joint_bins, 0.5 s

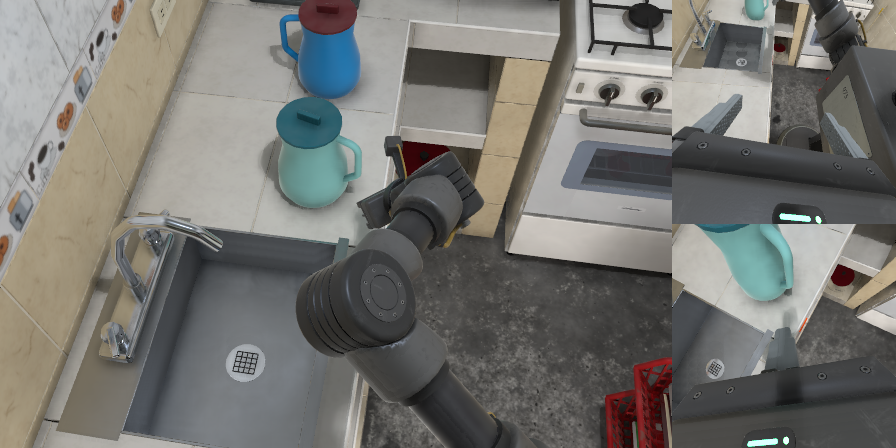R joints 128 18 89 107 59 -5 7, 355 -749 522, 36 -48 -80, -78 -63 3, 0. L joints 110 38 -43 125 -62 38 -62, 323 61 738, -7 -81 -58, -99 13 -7, 110. Torso joints 639. Camera 299 -89 1482, 10 -53 -84, -99 -16 -2

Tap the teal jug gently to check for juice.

91 133 163 90 102 119 189 1 128 128 128 128 128 128 128 255 128
